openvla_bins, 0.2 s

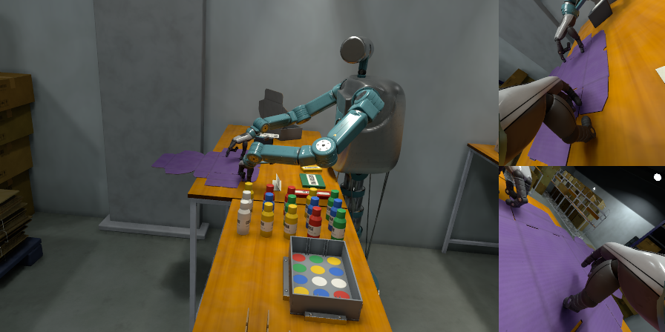R -78 -51 1956, -34 93 16, -79 -19 -58, 50, tips 15 3 124, 15 92 126, 6 44 74. L -22 71 1722, -11 89 44, 41 44 -80, 15, tips 18 -25 107, 17 -68 108, 6 -43 74. Base. Camera 658, 6 -94 -34

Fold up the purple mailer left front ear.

128 128 128 128 128 128 135 128 128 128 128 128 128 128 128 128 129 130 132 128 128 128 41 128 128 128 128 128 128 128 128 128 128 128 128
